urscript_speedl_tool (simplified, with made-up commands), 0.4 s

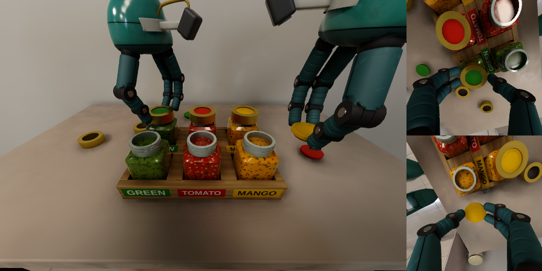R 137 89 148, 1 100 1, 28 -1 96, 33, tips 0 -25 145, 12 25 146, -12 25 146. L -81 100 231, 0 100 0, -43 0 -90, 47, tips 0 32 145, 12 -33 147, -12 -31 147. Base. Head 0 35. Camera 196, 0 57 82, 100 0 0

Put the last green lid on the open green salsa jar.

right: speedl(in_tool([0.089, -0.034, -0.027, 0.00, 0.00, 0.00]), a=5)
right: rq_move(219)
right: set_thumb([0.000, 0.003, 0.000])
right: set_index([0.000, 0.000, 0.000])
right: set_middle([0.000, 0.000, 0.000])
left: speedl(in_tool([-0.009, -0.050, -0.067, 0.00, 0.00, -0.03]), a=5)
left: rq_move(121)
left: set_thumb([0.000, 0.016, 0.000])
left: set_index([0.000, -0.011, 0.000])
left: set_middle([0.000, -0.016, 0.000])
set_base([0.000, 0.000, 0.000])
set_head([0.00, 0.00])
